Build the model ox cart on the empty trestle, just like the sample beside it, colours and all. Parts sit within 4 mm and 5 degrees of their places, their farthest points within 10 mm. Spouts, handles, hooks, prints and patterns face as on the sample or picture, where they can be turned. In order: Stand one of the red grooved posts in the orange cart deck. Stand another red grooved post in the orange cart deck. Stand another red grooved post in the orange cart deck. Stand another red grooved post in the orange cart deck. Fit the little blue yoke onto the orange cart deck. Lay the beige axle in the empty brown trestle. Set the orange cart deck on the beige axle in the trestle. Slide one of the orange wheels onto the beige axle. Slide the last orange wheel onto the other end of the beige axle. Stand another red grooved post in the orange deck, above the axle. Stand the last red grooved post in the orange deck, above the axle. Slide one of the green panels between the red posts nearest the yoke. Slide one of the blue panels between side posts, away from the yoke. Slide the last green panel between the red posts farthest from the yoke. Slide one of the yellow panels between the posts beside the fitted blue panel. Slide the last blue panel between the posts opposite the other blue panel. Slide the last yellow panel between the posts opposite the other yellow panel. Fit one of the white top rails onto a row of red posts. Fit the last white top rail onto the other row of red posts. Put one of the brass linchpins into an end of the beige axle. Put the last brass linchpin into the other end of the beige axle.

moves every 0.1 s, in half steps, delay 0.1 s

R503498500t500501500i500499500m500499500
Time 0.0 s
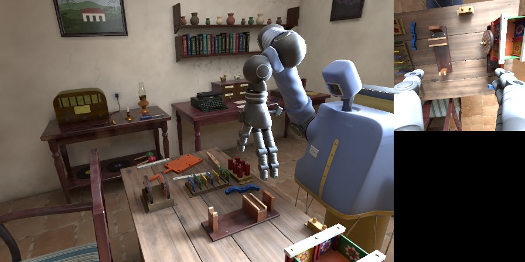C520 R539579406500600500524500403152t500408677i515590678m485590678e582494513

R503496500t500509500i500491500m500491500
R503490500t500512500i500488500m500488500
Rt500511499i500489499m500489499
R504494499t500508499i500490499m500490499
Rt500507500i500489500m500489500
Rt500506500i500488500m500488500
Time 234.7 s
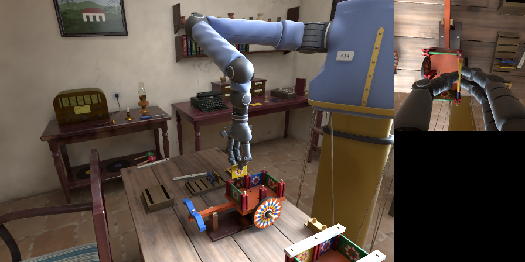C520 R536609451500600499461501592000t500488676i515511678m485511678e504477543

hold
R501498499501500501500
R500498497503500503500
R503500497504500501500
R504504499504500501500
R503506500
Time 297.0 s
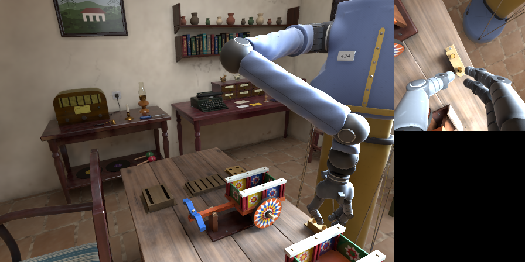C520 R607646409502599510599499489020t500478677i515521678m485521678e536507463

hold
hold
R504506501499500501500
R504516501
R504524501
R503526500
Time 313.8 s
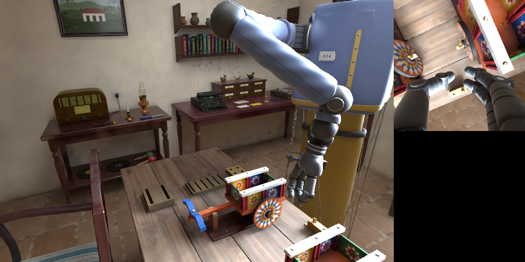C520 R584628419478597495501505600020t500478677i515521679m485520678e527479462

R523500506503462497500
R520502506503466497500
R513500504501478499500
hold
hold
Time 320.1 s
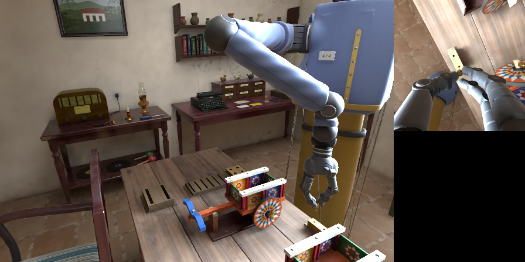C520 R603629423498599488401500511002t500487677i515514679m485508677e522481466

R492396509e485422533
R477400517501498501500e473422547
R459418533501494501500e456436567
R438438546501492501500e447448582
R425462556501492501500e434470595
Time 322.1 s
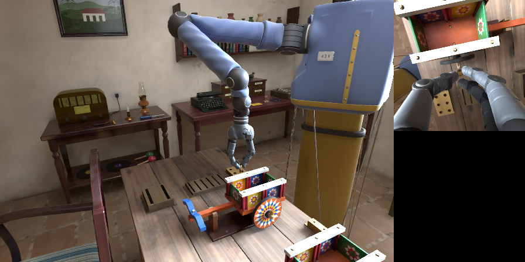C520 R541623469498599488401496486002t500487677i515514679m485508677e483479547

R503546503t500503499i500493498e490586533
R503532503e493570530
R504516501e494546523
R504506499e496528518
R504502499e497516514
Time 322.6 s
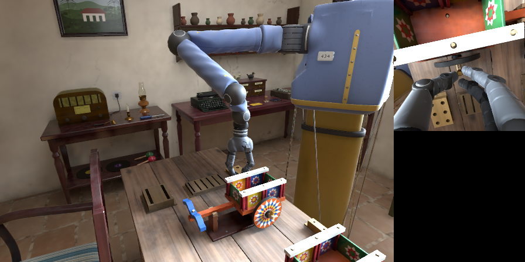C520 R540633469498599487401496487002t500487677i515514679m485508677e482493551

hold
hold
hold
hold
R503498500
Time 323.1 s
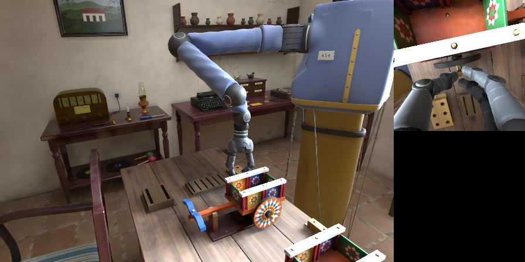C520 R541633469498599487401496486002t500487677i515514679m485508677e482495552

R504502496499500499500
R506506494
R504508496
R503508497
R503508500
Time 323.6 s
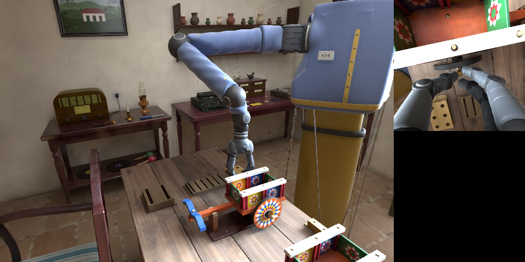C520 R541635468498599487401496486002t500487677i515514679m485508677e482497551

R504506501
R503506500
R503508500
R503508500
R503508500
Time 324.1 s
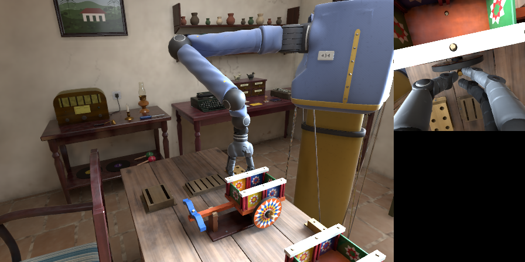C520 R541638468498599487401496487002t500487677i515514679m485508677e482499550

R503508500
R504508501
R504506501
R503506500i500493497
R503496500
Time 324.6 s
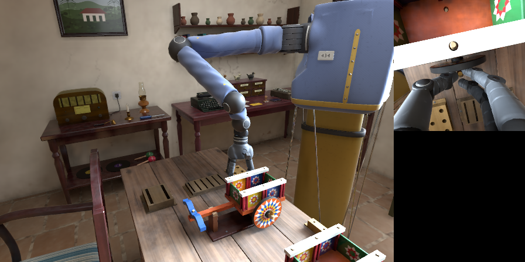C520 R541640468498599487401496486002t500487677i515514679m485508677e482500550

hold
hold
hold
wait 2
Rt500503499i500495498
R501498501t500501500i500498500
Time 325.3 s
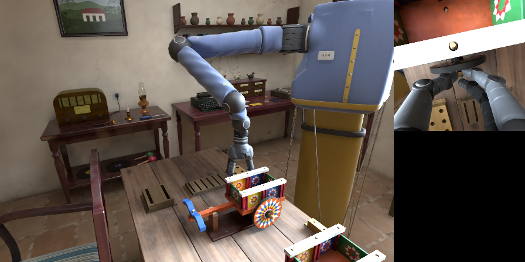C520 R541640468498599487401496487002t500486677i515514679m485508677e482500550

Rt500499500i500501500m500501500
Rt500498500i500502500m500503500
Rt500497499i500503499m500504500
Rt500496499i500504499m500505500
Rt500495499i500505499m500508500
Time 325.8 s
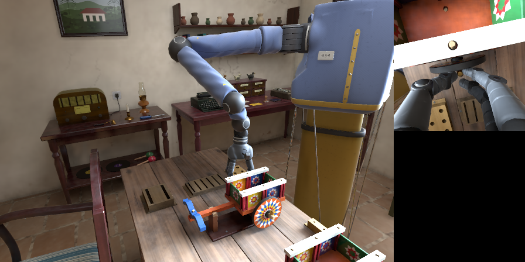C520 R541640468498599487401496486008t500484677i515516679m485511677e482500550

Rt500496500i500503500m500507501
Rt500498500i500501500
hold
Ri500499500
R503498500497502497500
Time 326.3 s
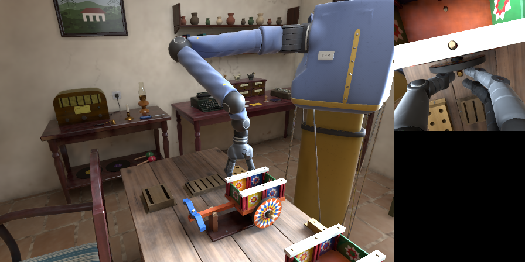C520 R541640468498599487401496487017t500479676i515520678m485518678e482500550

R503500503496504496500
R501506504490510493500
R501510504484516490500
R501512507483518489500
R501510507483518489500
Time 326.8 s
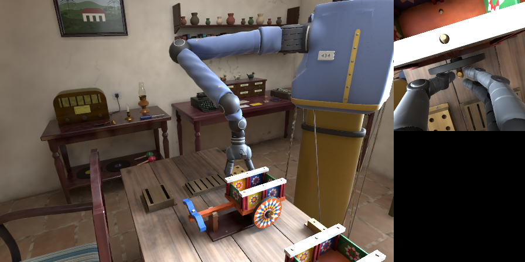C520 R541643469503597477400503497017t500479676i515519678m485518678e481504563

R503508503484516490500
R503506503487512493500
R503504503490508496500
R503502503494504497500
R503498503496502499500
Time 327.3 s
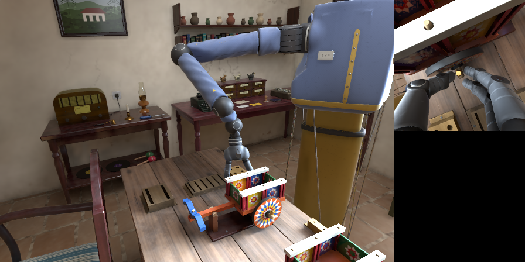C520 R541645469506594468401509506017t500479676i515519678m485518678e482508574

hold
hold
Rt500504500i500495500m500496500
Ri500494500m500495500
Rt500505500i500494500m500495500
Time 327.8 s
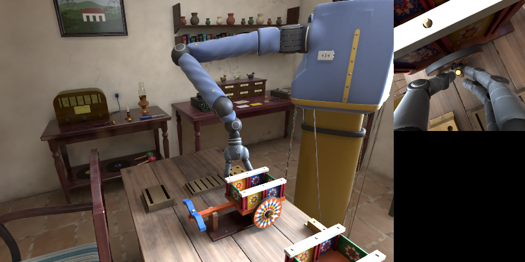C520 R540645469506594466401509507011t500482676i515516679m485516678e482508576

R503498500t500505500i500494500m500495500
Rt500504500i500499499m500495500
Rt500499500m500495500
Rt500501500i500497499m500499500
Rt500504499i500494499m500499499
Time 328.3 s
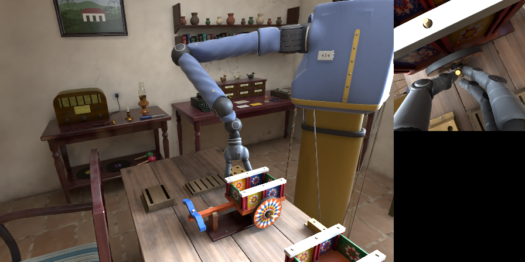C520 R540645469506594466401509507005t500484677i515514678m485509678e482508576

Rt500503499i500496499
Rt500501500i500499500
Rt500498500i500502500m500501501
Rt500497500i500503500m500503501
Rt500496500i500504500m500504501
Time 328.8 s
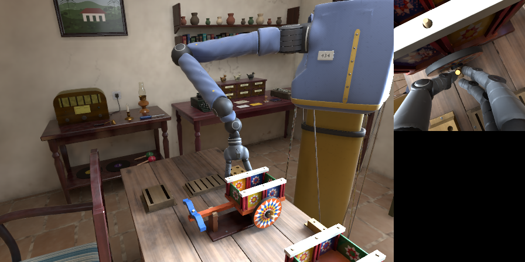C520 R540645469506594466401509506006t500484677i515515679m485510678e482508576

Rt500495500i500505499m500505500
Rt500497500i500503500m500507500
Ri500501500
hold
hold
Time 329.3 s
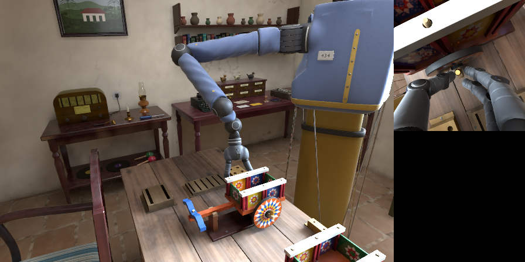C520 R540645469506594466401509506016t500480677i515519679m485517678e482508576

R503488500
R503474500
R503452500
R503434500t500497500i500503500m500504500e501466516
R504414499t500489500i500512500m500512500
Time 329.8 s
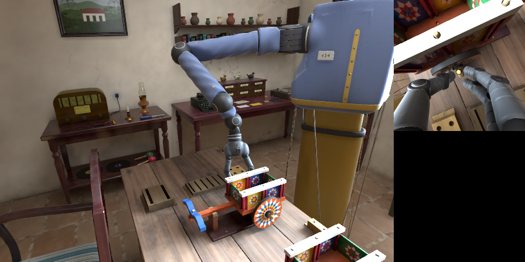C520 R541636469506594466401509506017t500479677i515519679m485519678e482503578

R504402496503500500500t500481500i500520500m500520500
R511398486506500500500t500475500i500525500m500525500
R518402473508500503500t500473499i500527499m500527499e496446456
R531414452514500503500t500476499i500524499m500524499e494440401
R541428436518502504500e498444366
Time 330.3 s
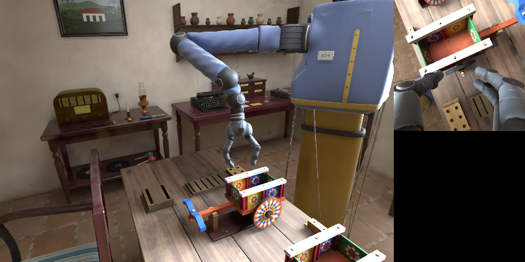C520 R543613466506595469401508507077t500449677i515549678m485549678e482493576

R548448426521502504500t500493500m500508500e505476350
R552464425521500504500e512502351
R553474426521500504500e520498351
R552478428521502504500e530484350
R546484436518502504500e538478365
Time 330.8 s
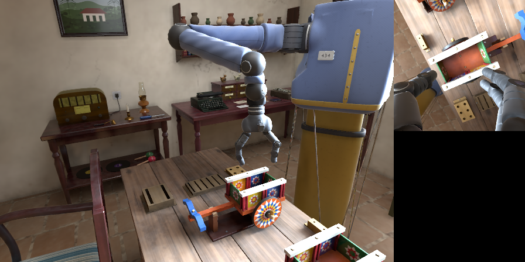C520 R556602445503599489401504510100t500438677i515560678m485560678e486485530

R542490443516500504500e538468385
R531500460511500503500e535470414
R521504473508500503500e524476445
R513504484e515488467
R506504494e506500489
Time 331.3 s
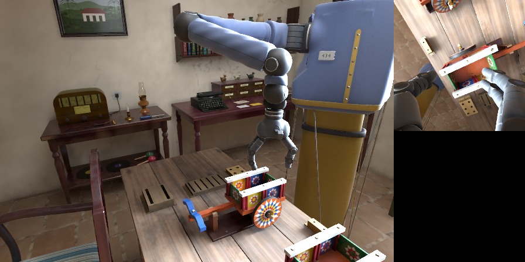C520 R563603435500600499400500510100t500438677i515560678m485560678e494478508

R503498497500500500500e501500496
hold
hold
R506500500
hold
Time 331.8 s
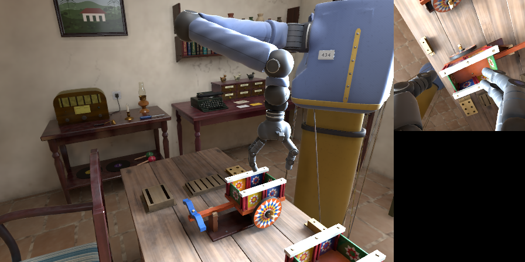C520 R563603435500600499400500510100t500438677i515560678m485560678e495477507

hold
R503498500500506500500t500503500i500498500m500498500
R503500500499512501500t500512500i500489500m500490500
R503502497497518500500t500513500i500487500m500488500
R503502494497524500500t500509500i500488500m500488500
R503504494497530500500t500506500i500488500m500488500
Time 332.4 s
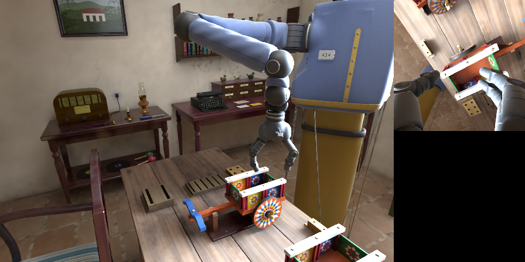C520 R563604434500600498402501520079t500449677i515550678m485551678e494479507

R504504493496534501500t500511500i500488500m500488500
R504504493496538501500t500511500i500488500m500488500
R501504493494540500500t500512500i500488500m500488500
R501506493496538501500t500512500i500488500m500488500
R503506494496538501500t500512500i500488500m500488500e500510500
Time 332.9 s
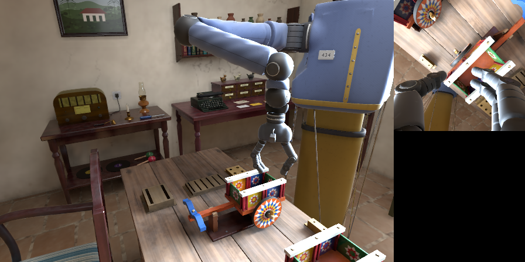C520 R563605432499600495414502551047t500463677i515533678m485533678e494483507

R504504493496538501500t500512500i500489500m500488500
R504504493496538501500t500502500i500498500m500498500
R504504493497538503500t500504499i500497499m500497499
R504506493497538503500t500501500i500499500m500499500
R504504490497538503500t500505499i500497499m500496499
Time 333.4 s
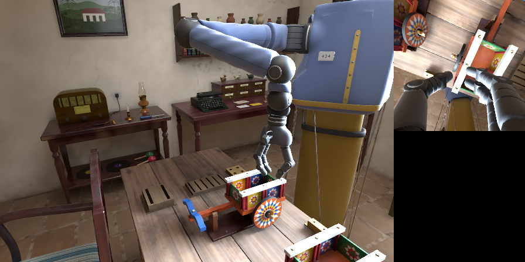C520 R563607430495600493438503578026t500475676i515523678m485523678e495485504

R503506492497538503500e510486482
R504506493496538504500t500501500i500501500m500499500e517468472
R504504493496538504500t500502500i500499500m500499500e515480473
R504504493499538504500t500500501i500499501m500500501
R504506493499538504500t500501500i500499500m500499500
